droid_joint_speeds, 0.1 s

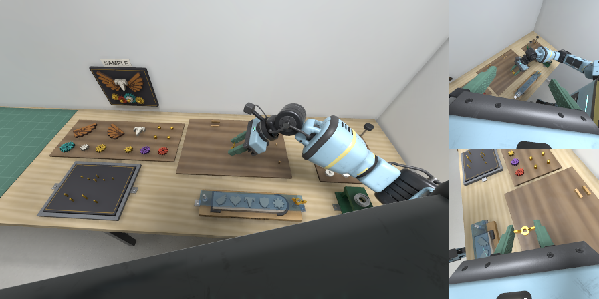R joints 55 40 -45 104 -108 62 -24, 512 -123 131, 29 64 -71, 91 -40 1, 41. L joints 113 32 -41 108 -77 87 14, 401 59 578, 27 -72 -64, -94 -35 0, 110. Torso joints 480. Base. Head -11 51. Camera 136 -15 596, 62 -12 -78, -20 -98 0

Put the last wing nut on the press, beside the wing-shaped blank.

[0.05, -0.13, -0.19, 0.22, 0.27, 0.25, -0.39, 0.68, 0.00, 0.00, 0.00, 0.00, 0.00, 0.00, 0.00, 0.00, 0.000, 0.000, 0.000, 0.00, 0.00, 0.00]
